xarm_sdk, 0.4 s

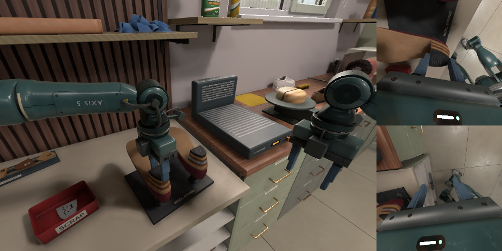R 416 -286 1010, -1 1 -100, -79 -61 0, 65. L 454 77 984, 0 0 -100, -78 -62 0, 45. Base. Head 0 30. Camera 120 0 1316, 87 0 -50, 0 -100 0
right.set_servo_cartesian([416.0, -285.7, 1010.3, 179.8, 0.6, -52.3])
right.set_gripper_position(502)
left.set_servo_cartesian([453.9, 77.4, 983.5, 179.8, 0.2, -51.6])
left.set_gripper_position(350)
base.move(0.0, 0.0, 0.0)
head.move(0.1, 30.0)

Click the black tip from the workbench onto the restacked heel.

right.set_servo_cartesian([416.0, -285.7, 1010.2, 179.8, 0.6, -52.3])
left.set_servo_cartesian([454.0, 78.3, 964.3, 179.8, 0.2, -51.6])
left.set_gripper_position(287)
